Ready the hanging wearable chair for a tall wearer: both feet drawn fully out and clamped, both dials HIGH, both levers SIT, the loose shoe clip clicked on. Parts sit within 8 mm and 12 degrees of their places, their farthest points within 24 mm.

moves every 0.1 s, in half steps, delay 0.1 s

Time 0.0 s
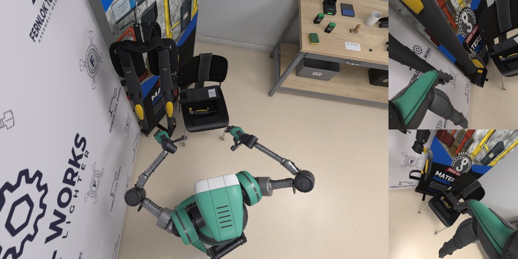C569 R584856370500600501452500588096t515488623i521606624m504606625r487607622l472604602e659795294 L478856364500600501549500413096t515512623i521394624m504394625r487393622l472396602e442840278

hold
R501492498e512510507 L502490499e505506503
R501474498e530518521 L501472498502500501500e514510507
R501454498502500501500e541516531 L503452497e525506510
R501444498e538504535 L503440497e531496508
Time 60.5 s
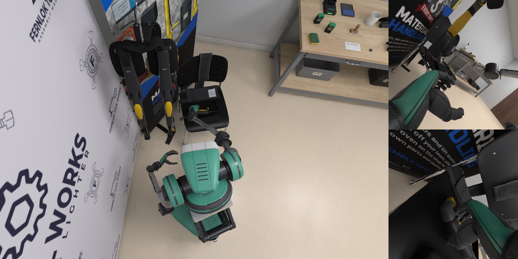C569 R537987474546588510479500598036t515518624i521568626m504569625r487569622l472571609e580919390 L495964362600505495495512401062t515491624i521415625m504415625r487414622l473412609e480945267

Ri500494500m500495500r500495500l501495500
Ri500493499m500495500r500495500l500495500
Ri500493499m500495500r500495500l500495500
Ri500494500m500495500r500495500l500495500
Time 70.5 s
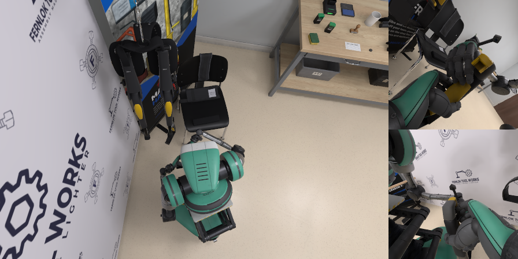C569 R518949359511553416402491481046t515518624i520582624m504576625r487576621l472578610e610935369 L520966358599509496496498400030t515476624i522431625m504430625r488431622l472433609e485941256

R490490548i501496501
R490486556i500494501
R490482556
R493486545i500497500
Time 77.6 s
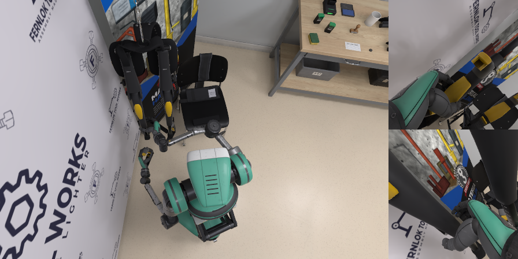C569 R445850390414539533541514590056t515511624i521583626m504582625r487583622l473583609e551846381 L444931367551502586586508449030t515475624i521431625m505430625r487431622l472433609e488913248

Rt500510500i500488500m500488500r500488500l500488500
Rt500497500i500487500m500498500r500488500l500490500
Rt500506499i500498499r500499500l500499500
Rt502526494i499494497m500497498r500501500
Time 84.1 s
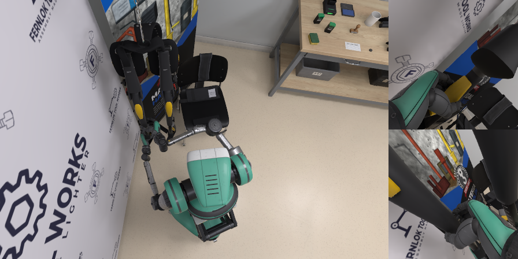C569 R445850390414539534541512590038t515520624i521572625m504576626r487573621l473569609e552839381 L447922407557504582582510443030t516475624i521431625m504430625r488432622l472433609e470916276

R499496498 L501510498
hold
R499498498 L502504499
Rt506537488i500480495m500484495r500495499 L501500502t499464486i499521493m500510497r500505499
R501500498t503518496i500490498m500492498r500498500 Lt498482495i499510498m500505499r500502500
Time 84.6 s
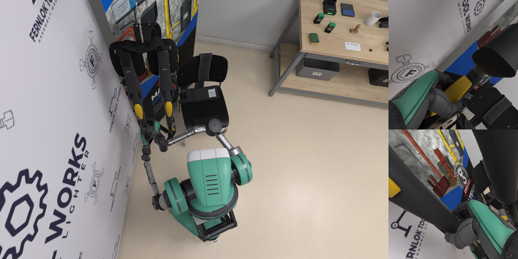C569 R445850390414539534541512590038t515520624i521572625m504576626r487573621l473569609e552839381 L447922406556504582582511444030t516475624i521431625m504430625r488432622l472433609e470916276

Rt499500500i499500500m501500500r500501500 Lt501500500i500499500m501500500r501500500
Rt500499500i499501500m500501500l500501500 Lt500501500m500499500r500499500l500499500
Rt500499500i500501500m500501500r500502500l500502500 L502500499t500501500i501498500m500498500r500498500l500498500
Rt501499500i500501500m500502500r500502500l500503500 Lt499501500i500498500m500498500r500497500l500497500
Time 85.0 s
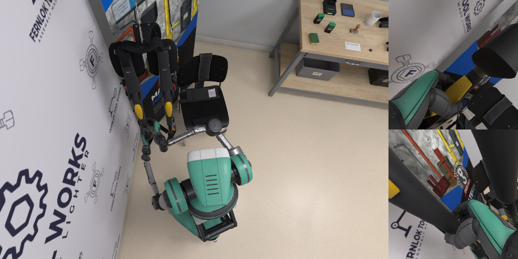C569 R445850390414539534541513590043t515518624i521574626m504578626r487575621l473570609e552839381 L447922407556504582582511444034t517478624i521429625m504429625r488431622l472433609e470916276

Rt501498500i500503500m500503500r500503500l500504500 Lt499502500i500497500m500497500r500496500l500496500
Rt500491500i500509500m500508500r500508500l500514500 Lt499509500i500491500m500492500r500492500l500488500
Rt500491500i500509500r500509500l501512500 Lt499512500i500487500m500488500r500488500l500485500
Rt500494500m500503500r500506500 Lt499509500i500491500m500491500
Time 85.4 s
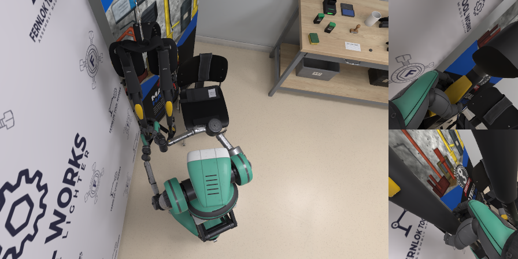C569 R445850389414539533541513590055t515512624i521581626m504584626r487581621l472580610e552839381 L447922407556504583582511444046t516484624i522422625m504423625r488423622l472423609e471916276

Rl500504500 Li499498500m500496500l500494500
hold
hold
Rt500501500
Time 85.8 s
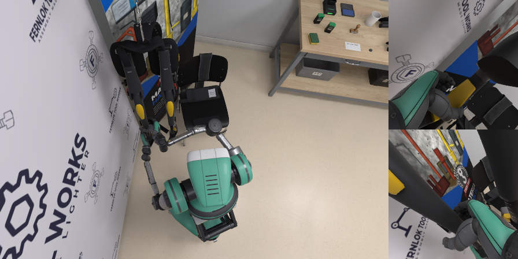C569 R445850389414539533541513590061t515508624i521584626m504585626r487585621l473587609e552839381 L447922407556504583582511444059t515490624i521417625m504416625r488416622l472414609e471916276

hold
R500498500
hold
hold
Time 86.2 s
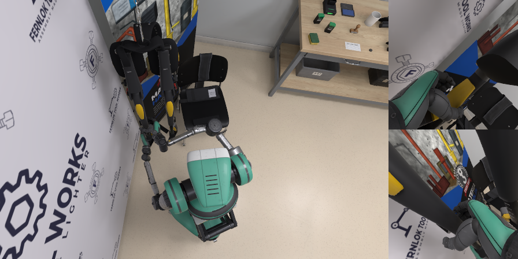C569 R445850390414539534541513590060t515509624i521584626m504585626r487585621l473587609e552839381 L447922407556504583582511444059t515490624i521417625m504416625r488416622l472414609e471916276

L499500498
R505496497 L496500493
R513494495 L490498486
R527488491 L480496472
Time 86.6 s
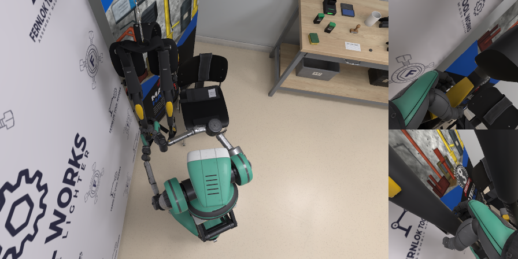C569 R445850389414539534541513590060t515509624i521584626m504585626r487585621l473587609e552839381 L446922406556504583582511444059t515490624i521417625m504416625r488416622l472414609e470916275

R535484485 L473496461
R543482476500498500500 L466494451
R545484467500494500500e531490517 L463490446
R544490455500488500500e534492518 L457482437
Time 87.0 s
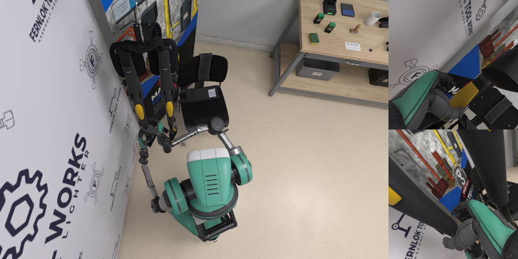C569 R452847386414539533540513591060t515509624i521584626m504585626r487585621l473587609e558838384 L441921398556504583582511444059t515490624i521417625m504416625r488416622l472414609e469915268

R543496441500482500500e534498518 L451474430
R540504430500476500500e531504517 L447470425
R538506424500472500500e528506513 L450468428
R536508424500472500500e526506512 L463474444
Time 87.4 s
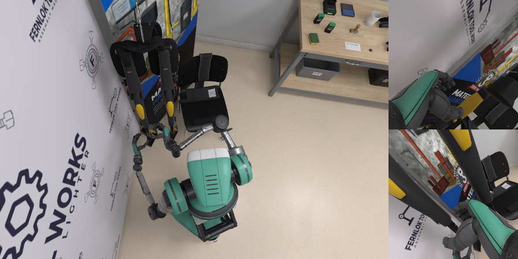C569 R461847374410538521528513595060t515509624i521584626m504585626r487585621l473587609e564838387 L431917384556505583582511444059t515490624i521417625m504416625r488416622l472414609e465911256

R534508431500476500500e521508511 L473480461
R526506448499482498500e514504507 L487490481
R518504466499488498500e509504504
R508502483e505502503
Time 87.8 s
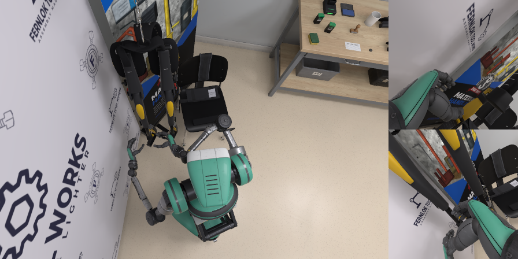C569 R467848361408539507513513598060t515509624i521584626m504585626r487585621l473587609e567839389 L426913377556504583582511444059t515490624i521417625m504416625r488416622l472414609e464909253

Re501504502
hold
R500498500
hold
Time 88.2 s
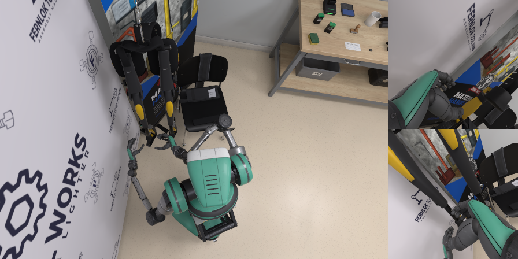C569 R467849359408539506512513598060t515509624i521584626m504585626r487585621l473587609e567839389 L426913377556504583582511444059t515490624i521417625m504416625r488416622l472414609e464909253

hold
B500499501
B501490510
B505475525
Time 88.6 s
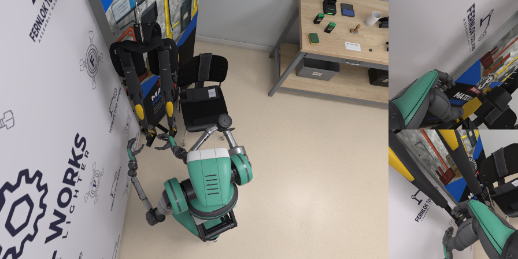C569 R467849359408539505511513599060t515509624i521584626m504585626r487585621l473587609e567839389 L426913376556504583582511444059t515490624i521417625m504416625r488416622l472414609e465909253

R504498501 B509459541
R510498506499498502500 B512451550
B512451550
B509461541
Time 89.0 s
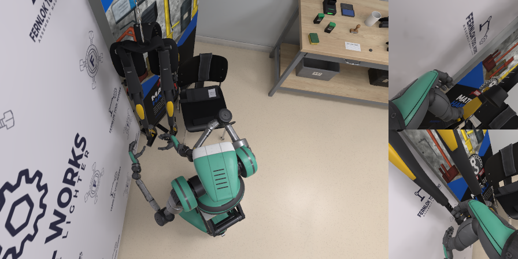C569 R473848359408538493498514599060t515509624i521584626m504585626r487585621l473587609e568840402 L430913371545504589589511455059t515490624i521417625m504416625r488416622l472414609e483909253

B505477524
hold
hold
hold
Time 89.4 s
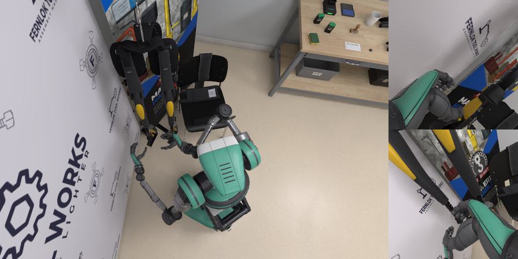C569 R474849359408539489494513599060t515509624i521584626m504585626r487585621l473587609e567840406 L431913369541504591590511459059t515490624i521417625m504416625r488416622l472414609e489909254

hold
hold
hold
R499492498e498512499 L500492500e505498505
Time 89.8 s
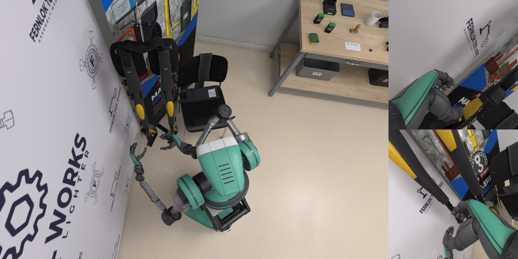C569 R474849359408539489494513599060t515509624i521584626m504585626r487585621l473587609e567840406 L431913369541504591590511459059t515490624i521417625m504416625r488416622l472414609e489909254

R501482496e497524495 L499482498e513494509
R501472498e499524488 L500470500e516486514
R503464497501500502500e504514484 L500464500501500502500e517474516
R501456498e508502481 L500456500e517464516
